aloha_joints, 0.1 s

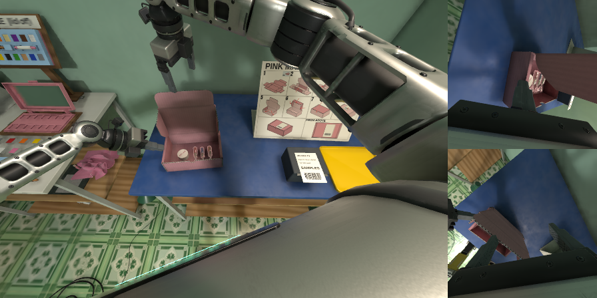R joints 92 8 -80 58 77 -95 2, 580 -50 1057, 17 -4 -98, 71 -69 16, 104. L joints 58 42 -78 82 105 -48 14, 494 96 853, 10 -68 -73, -19 -73 65, 0. Torso joints 447. Base. Head -19 55. Camera 107 -24 1309, 54 -19 -82, -33 -95 0
[1.007, 0.726, -1.365, 1.435, 1.828, -0.842, 0.236, 0.00, 1.608, 0.143, -1.399, 1.014, 1.347, -1.661, 0.041, 0.95, 0.447, 0.000, 0.000, 0.000, -0.333, 0.960]

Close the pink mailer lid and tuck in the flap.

[1.006, 0.717, -1.375, 1.424, 1.813, -0.837, 0.242, 0.00, 1.599, 0.163, -1.405, 1.077, 1.352, -1.662, 0.084, 0.95, 0.446, 0.000, 0.000, 0.000, -0.332, 0.959]
